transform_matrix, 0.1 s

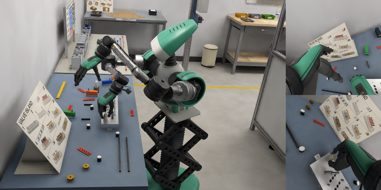R 473 55 75, 0 1 -100, 98 18 1, 13, tips 15 27 124, 16 65 125, 6 45 69, -10 42 62, -22 41 56. L 569 55 302, 0 0 -100, -100 0 0, 96, tips 15 12 123, 21 -106 124, 4 -106 125, -13 -107 122, -28 -104 102. Base. Camera 925 1389 897, -40 -80 -44, -91 42 7
right matrix: -0.184 0.983 0.004 0.473 0.983 0.184 0.010 0.055 0.009 0.006 -1.000 0.075; gripper: 0.013; thumb: 0.015 0.027 0.124; index: 0.016 0.065 0.125; middle: 0.006 0.045 0.069; ring: -0.010 0.042 0.062; little: -0.022 0.041 0.056
left matrix: 0.000 -1.000 0.000 0.569 -1.000 0.000 -0.001 0.055 0.001 0.000 -1.000 0.302; gripper: 0.096; thumb: 0.015 0.012 0.123; index: 0.021 -0.106 0.124; middle: 0.004 -0.106 0.125; ring: -0.013 -0.107 0.122; little: -0.028 -0.104 0.102
base: 0.000 0.000 0.000

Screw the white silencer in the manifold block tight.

right matrix: -0.183 0.983 0.004 0.473 0.983 0.183 0.010 0.054 0.009 0.006 -1.000 0.075; gripper: 0.010; thumb: 0.002 0.031 0.124; index: 0.028 0.062 0.125
left matrix: 0.000 -1.000 0.001 0.569 -1.000 0.000 -0.001 0.054 0.001 -0.001 -1.000 0.302
